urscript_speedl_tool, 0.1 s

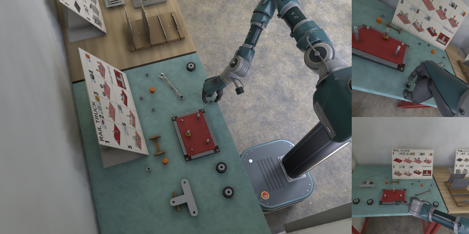R 154 1225 649, 1 99 -15, -100 -1 -9, 16, tips 15 24 124, 16 68 126, 6 43 74, -10 40 66, -21 39 59. Base. Camera 1245, 0 91 42, 100 0 0

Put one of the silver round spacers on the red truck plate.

speedl(in_tool([0.003, -0.001, 0.005, 0.00, 0.00, 0.00]), a=5)
rq_move(228)
set_thumb([0.000, 0.010, 0.000])
set_index([0.000, 0.000, 0.000])
set_middle([0.000, 0.000, 0.000])
set_ring([0.000, 0.000, 0.000])
set_little([0.000, 0.000, 0.000])
set_base([0.000, 0.000, 0.00])
